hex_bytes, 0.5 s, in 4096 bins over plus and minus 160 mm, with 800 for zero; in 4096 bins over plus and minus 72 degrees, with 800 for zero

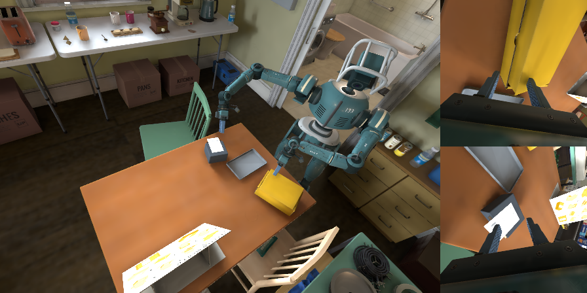R 164 977 952, 3 74 -67, 3 -67 -74, 54. L 505 1045 735, -21 93 -31, -52 -37 -77, 59. Base. Camera 1147, 12 76 64, 99 -16 0

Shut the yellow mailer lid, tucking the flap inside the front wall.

5DC59C86B7F68FB6E082880077B8D797A7F9803781800800800
